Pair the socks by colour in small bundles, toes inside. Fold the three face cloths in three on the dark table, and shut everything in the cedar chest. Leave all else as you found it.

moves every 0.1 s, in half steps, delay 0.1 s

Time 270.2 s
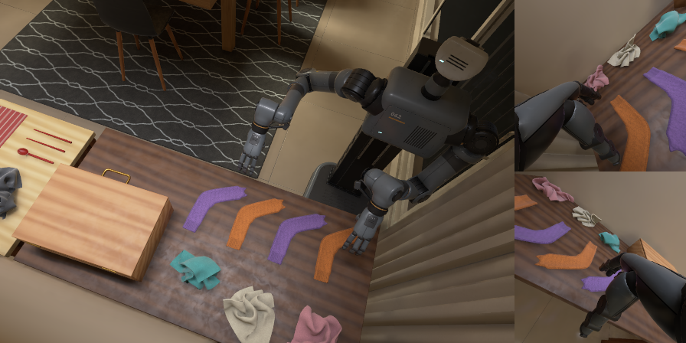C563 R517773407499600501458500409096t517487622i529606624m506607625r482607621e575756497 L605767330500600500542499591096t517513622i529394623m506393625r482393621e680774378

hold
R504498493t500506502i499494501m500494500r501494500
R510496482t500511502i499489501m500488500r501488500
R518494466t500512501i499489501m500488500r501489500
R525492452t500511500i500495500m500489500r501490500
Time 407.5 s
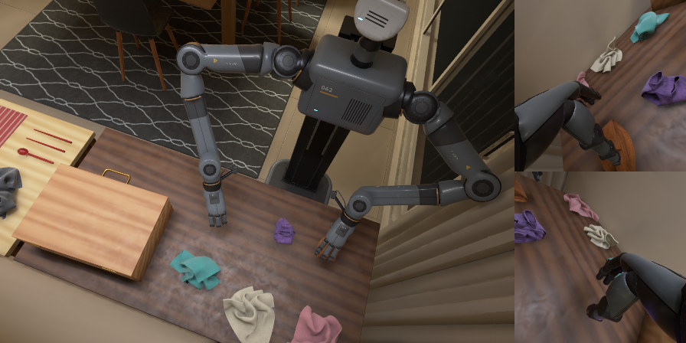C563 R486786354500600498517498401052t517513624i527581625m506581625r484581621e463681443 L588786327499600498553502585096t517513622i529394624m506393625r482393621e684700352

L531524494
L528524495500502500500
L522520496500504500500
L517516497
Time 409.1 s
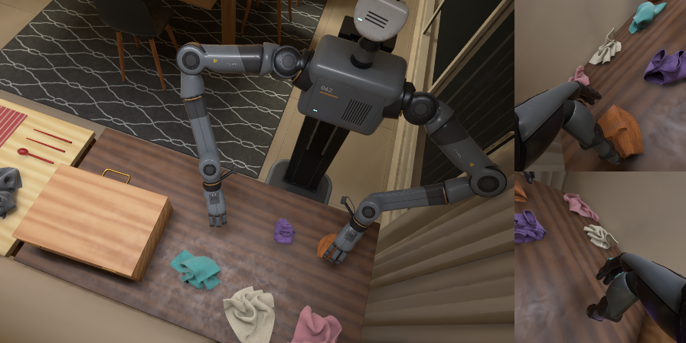C563 R486787354500600498517498401052t517513624i527581625m506581625r484581621e463681443 L597793326499600498556502583096t517513622i529394624m506393625r482393621e688699355

hold
hold
hold
hold
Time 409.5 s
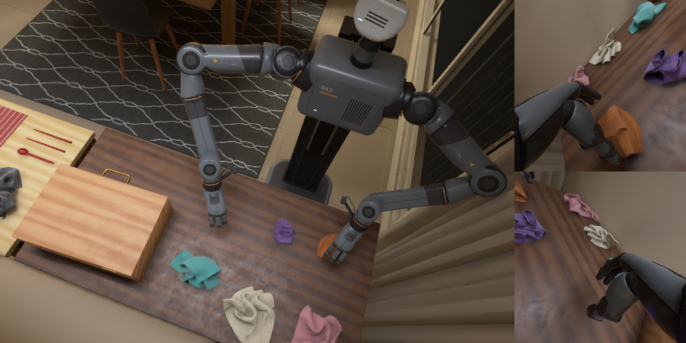C563 R486787354500600498517498401052t517513624i527581625m506581625r484581621e463681443 L597793326499600498556502583096t517513622i529394624m506393625r482393621e688699355

hold
hold
hold
hold
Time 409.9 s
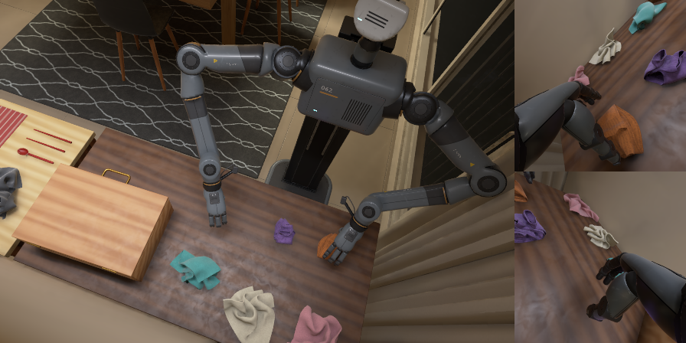C563 R486787354500600498517498401052t517513624i527581625m506581625r484581621e463681443 L597793326499600498556502583096t517513622i529394624m506393625r482393621e688699355

hold
hold
hold
hold
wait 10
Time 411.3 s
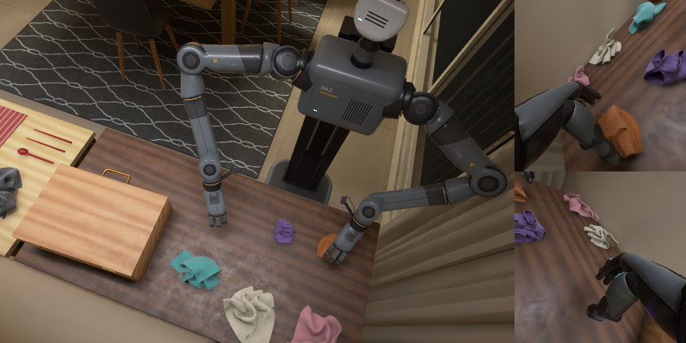C563 R486787354500600498517498401052t517513624i527581625m506581625r484581621e463681443 L597793326499600498556502583096t517513622i529394624m506393625r482393621e688699355

hold
hold
hold
hold
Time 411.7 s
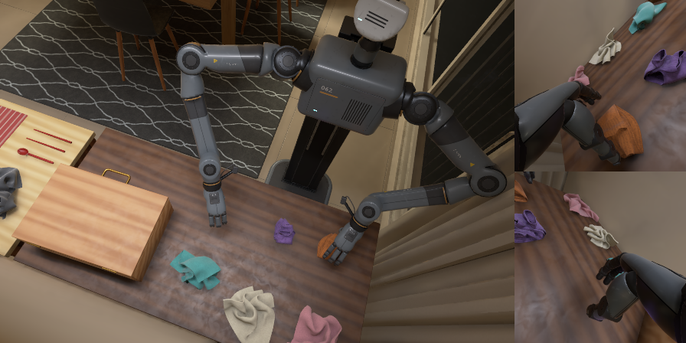C563 R486787354500600498517498401052t517513624i527581625m506581625r484581621e463681443 L597793326499600498556502583096t517513622i529394624m506393625r482393621e688699355

hold
hold
hold
hold
L499504502
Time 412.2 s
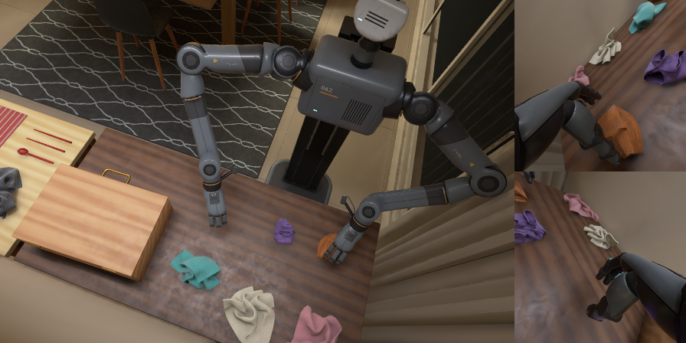C563 R486787354500600498517498401052t517513624i527581625m506581625r484581621e463681443 L597793326499600498556502583096t517513622i529394624m506393625r482393621e688699355

L501508503500498500500
L501514503500496500500
L501518503500496500500
L501522503500496500500
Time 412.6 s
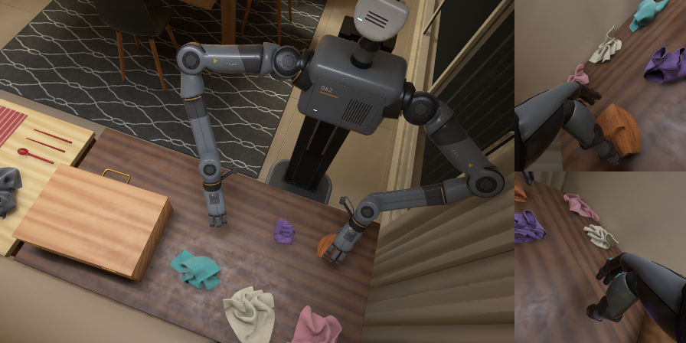C563 R486787354500600498517498401052t517513624i527581625m506581625r484581621e463681443 L597796326499600498554502584096t517513622i529394624m506393625r482393621e687701355

L501524503500494500500
L499524502
L499524502
L502524501
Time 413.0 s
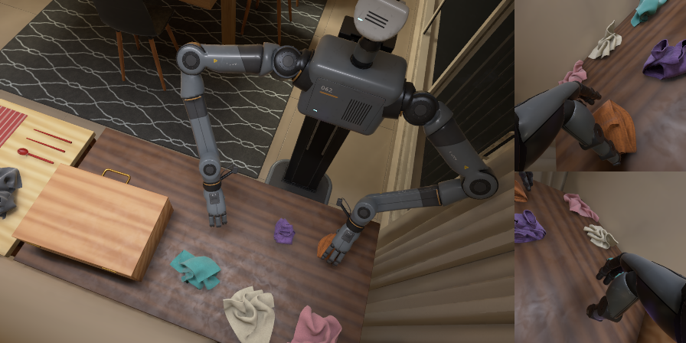C563 R486787354500600498517498401052t517513624i527581625m506581625r484581621e463681443 L597801327499600498552502586096t517513622i529394624m506393625r482393621e686705355

L500524500
L500522500
L500520500
L500514500
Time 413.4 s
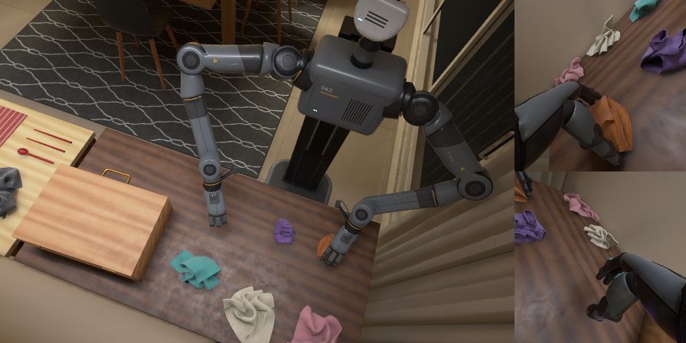C563 R486787354500600498517498401052t517513624i527581625m506581625r484581621e463681443 L597807327499600498552502585096t517513622i529394624m506393625r482393621e685709356

L500508500
L500504500
hold
hold
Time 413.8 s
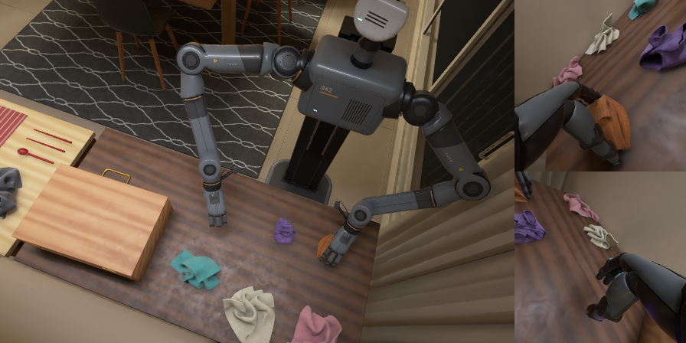C563 R486787354500600498517498401052t517513624i527581625m506581625r484581621e463681443 L597808327499600498552502585096t517513622i529394624m506393625r482393621e684710356

Lt500498501i500502501m500503500r500503500
Lt500497501m500501500r501506500
Lt500493502i500504501m500502500r501506500
Lt500497501i500501500r500502500
Li500502501m500502500
Lt500498501i500502501m500501500r500503500
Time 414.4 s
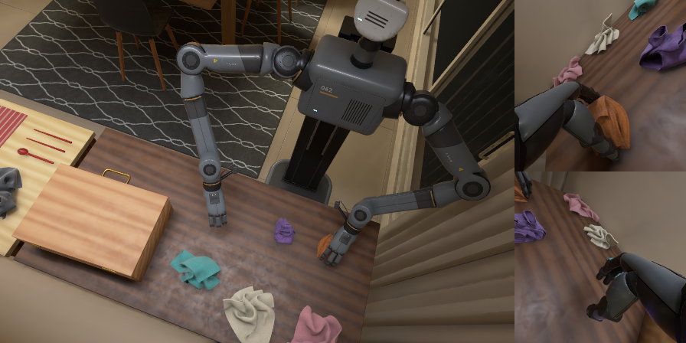C563 R486787354500600498517498401052t517513624i527581625m506581625r484581621e463681443 L597808327499600498552502585095t517508623i529398624m506395625r483399621e684710356

Lt500497500i500504500m500502500
Li500504500m500505500
hold
Lt500501500m500499500r500503500
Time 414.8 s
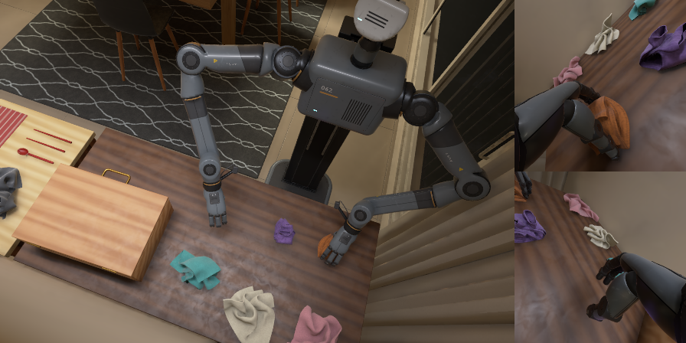C563 R486787354500600498517498401052t517513624i527581625m506581625r484581621e463681443 L597808327499600498552502585089t517506623i528402625m506399625r483402621e684710356

Lt500496502i500502501m500500501r500504500
Lt500499500i500501500m500502500r500499500
Li500502500m500502500r500502500
Lt500497500i500504500m500502499
